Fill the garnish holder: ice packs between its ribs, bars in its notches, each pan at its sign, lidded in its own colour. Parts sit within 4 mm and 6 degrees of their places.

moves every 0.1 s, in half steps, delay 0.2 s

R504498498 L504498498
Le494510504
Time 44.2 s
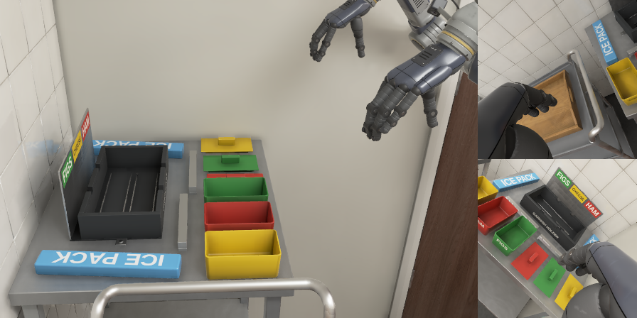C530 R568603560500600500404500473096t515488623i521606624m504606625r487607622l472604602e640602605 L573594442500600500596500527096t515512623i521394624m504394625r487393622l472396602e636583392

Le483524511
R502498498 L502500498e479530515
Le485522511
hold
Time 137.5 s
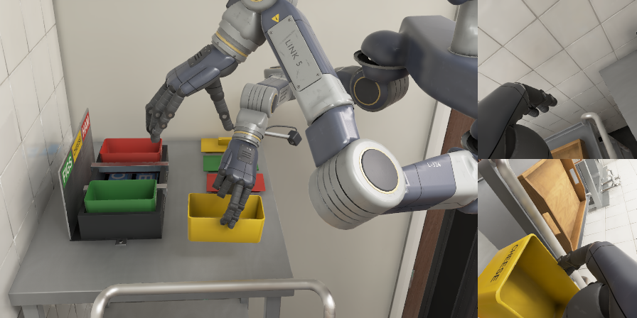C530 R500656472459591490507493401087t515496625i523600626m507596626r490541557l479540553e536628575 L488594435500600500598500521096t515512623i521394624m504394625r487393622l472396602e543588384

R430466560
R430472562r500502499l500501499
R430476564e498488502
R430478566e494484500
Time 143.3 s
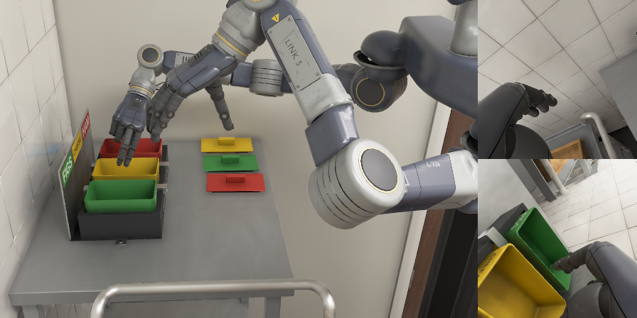C530 R439657527465593488507490401090t515494625i523596627m507601626r490542561l478540555e526621566 L487594435500600500598500521096t515512623i521394624m504394625r487393622l472396602e543588384

Ri501505499r500500502l500500502
R506498500t500505500i501504498m500497499r500499503
R520500503500500496500t500513500i501495498m500489499r500499502
R538502508502498494500t500512500i500494499m500489500
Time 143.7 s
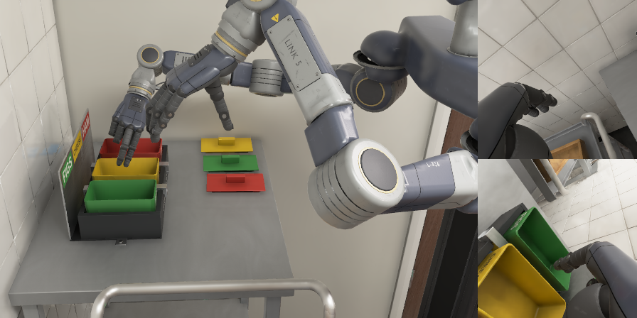C530 R439657527465593488507490401092t515492624i523597627m507602626r490541564l478539559e526622566 L487594435500600500598500521096t515512623i521394624m504394625r487393622l472396602e543588384

R561504518505498488500t500511500i500494498m500488500
R583504523505500482500t500512500i500492499m500488500
R595506526505500480500t500512500i500489500m500488500e549510545
R600510529505500478500t500511500i500487500m500488500e551508543
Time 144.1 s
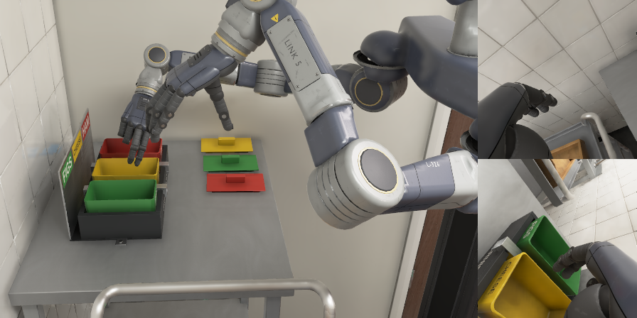C530 R447658529470595489507491401070t515505624i524592626m507589625r490540566l478539560e531623571 L487594435500600500598500521096t515512623i521394624m504394625r487393622l472396602e543588384

R600512529506500476500t500509500i500488500m500488500e550508537
R601514527506498476500t500509500i500488500m500495500e552508533
R599516526506498476500t500502500i500495500m500495500e552510529
R599518526506500476500t500503500i500495500e552514525
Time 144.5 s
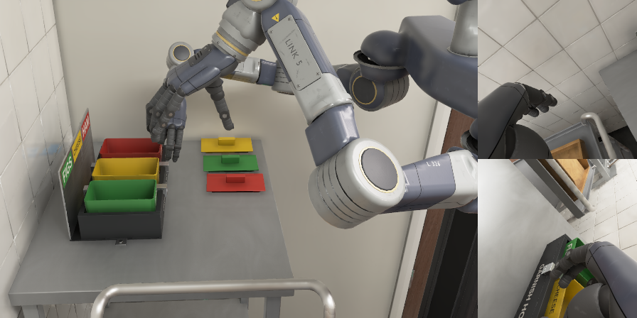C530 R468660536486599494506495400041t515519624i524577625m507574625r490540566l478539560e543626582 L488594435500600500598500520096t515512623i521394624m504394625r487393622l472396602e543588384

R598524528506500476500i500498500e555516522
R595530526506500476500t501508498i500495499m499496499r500500498l501500498e555516518
R583536523505502480500t501502500i500499500m500499500r500499500l501500500e549516513
R565542518503500484500e542520507
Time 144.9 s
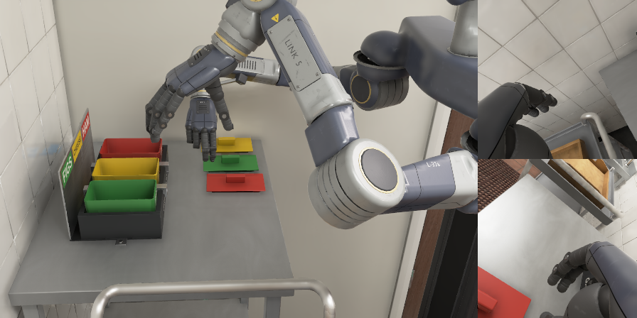C530 R491665543503600498506498400030t515524625i524569625m507569625r490540566l478539560e557629588 L487594435500600500598500521096t515512623i521394624m504394625r487393622l472396602e543588385

R539540511503500490500t500497501r500500501l500500501e524518502
R516532503m500501500
R504518498
hold
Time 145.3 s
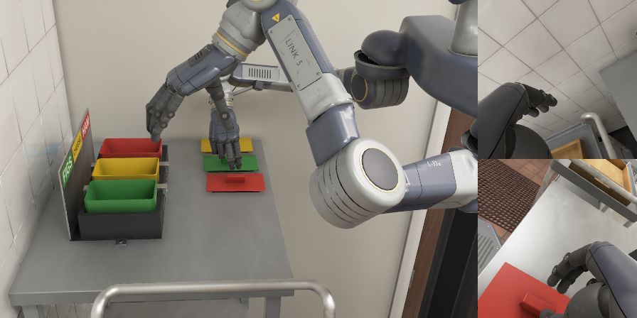C530 R505674547515599501505500400027t515526624i524568625m507568625r490540566l479539559e566634590 L488594435500600500598500521096t515512623i521394624m504394625r487393622l472396602e543588384

hold
hold
R502500498
R500506498498500502500
R500518498
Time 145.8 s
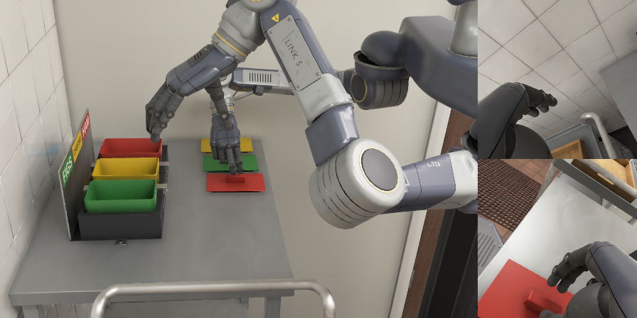C530 R506676547515599501505501400028t515525625i524568625m506568625r490540566l479539560e567635590 L487594435500600500598500521096t515512623i521394624m504394625r487393622l472396602e543588385

R502526498
R502528498
R502524498
R502512498
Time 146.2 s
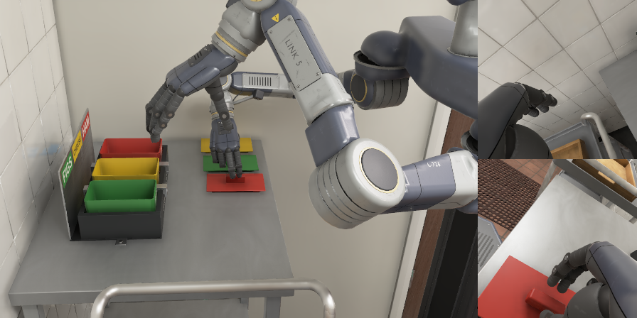C530 R505680547514599500505500400028t515525625i524568625m506568625r490540566l479539560e567637589 L487594435500600500598500521096t515512623i521394624m504394625r487393622l472396602e543588385

hold
hold
Rt500505500i500496500m500496500
Rt500506500i500495500m500495500
Ri500495500m500495500
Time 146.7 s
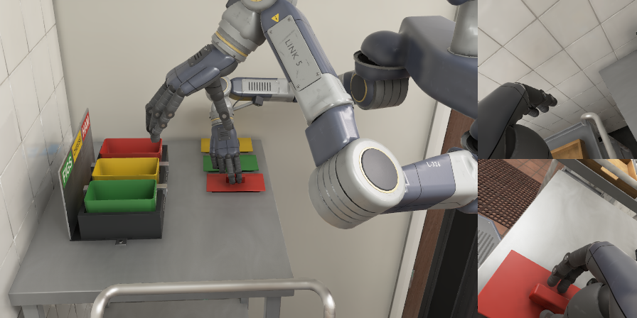C530 R505684547514599500505500400028t515525625i524568625m506568625r490540566l479539560e567639588 L487594435500600500598500521096t515512623i521394624m504394625r487393622l472396602e543588385

Rt500505500i500495500m500495500
Rt500505500i500495500m500495500
Rt500505500i500494500m500495500
Rt500503499i500498499m500499499
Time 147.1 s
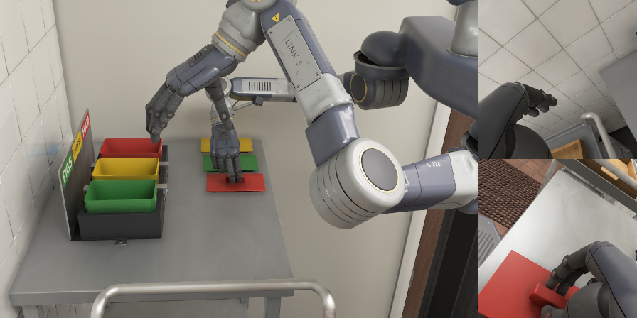C530 R505684547514599500505500400016t515531625i524562626m506562625r490540566l479539560e567639588 L487594435500600500598500521096t515512623i521394624m504394625r487393622l472396602e543588385

Rt500509497i499497498m500498498r500500498l500500499
Rt501514495i498495498m499495498r500500497l501500497
Rt501515495i498493498m499494497r500500497
R502496498m499493497r500500497l501500497
